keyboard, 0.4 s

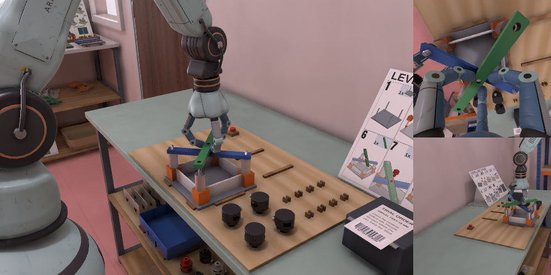R -2 406 810, 3 100 -1, 98 -3 -22, 25, tips 0 -22 133, 17 10 132, -17 10 132. Base. Camera 517, -1 42 91, 100 3 0

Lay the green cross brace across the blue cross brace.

> f7 x15
